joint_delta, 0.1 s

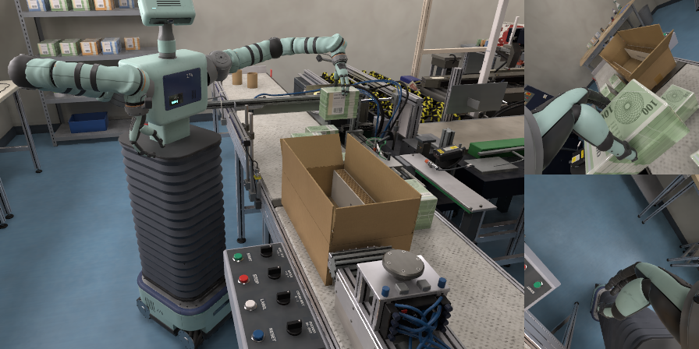R joints 63 112 -51 129 -98 98 -48, 339 -344 336, 37 53 -76, -44 -63 -64, 24, tips 12 21 104, 18 58 105, 3 58 105. L joints 57 93 -48 71 150 -81 -27, 490 507 350, 4 -3 -100, -77 64 -5, 77, tips 12 8 104, 17 -82 105, 3 -82 105. Torso joints 318. Base. Camera 1199 -980 780, -54 71 -46, 80 60 0

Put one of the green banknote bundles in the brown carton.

R499503499500502497498499t500500500m501500500 L563514498539481485584485t501463500i500527500m500515499 B500500500
